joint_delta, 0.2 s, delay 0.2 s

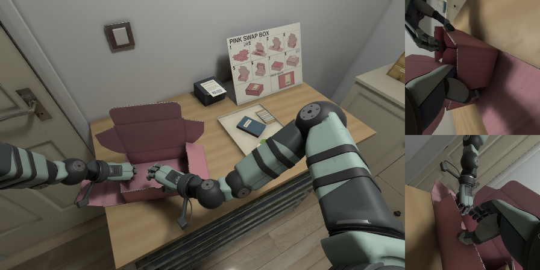R joints 96 26 41 124 -32 46 -95, 444 41 80, 37 38 -85, 61 59 53, 46, tips 14 9 105, 18 69 106, 3 68 105, -11 69 102. L joints 115 10 -5 96 -41 -5 -106, 529 143 19, 43 -1 -90, 9 100 3, 0, tips 9 -30 104, 17 -40 105, 4 -42 104, -11 -43 102. Torso joints 766. Base. Head -14 49. Camera 129 -20 637, 64 -16 -75, -25 -97 0

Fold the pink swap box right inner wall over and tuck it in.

R500501498503496498495497t497503500i500500500m500499500r500501500 L478496489575472683332500t505486495i500506497m500501499r501502499 B500500500 E500500
